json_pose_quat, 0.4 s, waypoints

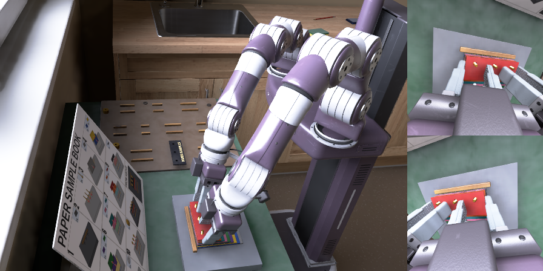R 448 302 869, 21 23 -95, 0 -97 -24, 39. L 449 389 870, 22 -24 -95, 0 -97 24, 39. Base. Camera 623 941 1555, -20 -79 -59, -98 19 8
{"right": {"position": [0.448, 0.302, 0.869], "rotation": [0.120, -0.987, 0.013, -0.103], "gripper": 0.039}, "left": {"position": [0.449, 0.389, 0.870], "rotation": [0.122, 0.986, 0.014, 0.111], "gripper": 0.039}, "base": [0.000, 0.000, 0.000]}

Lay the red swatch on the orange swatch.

{"right": {"position": [0.448, 0.306, 0.869], "rotation": [0.127, -0.986, 0.013, -0.105], "gripper": 0.037}, "left": {"position": [0.448, 0.386, 0.865], "rotation": [0.129, 0.986, 0.014, 0.109], "gripper": 0.037}}
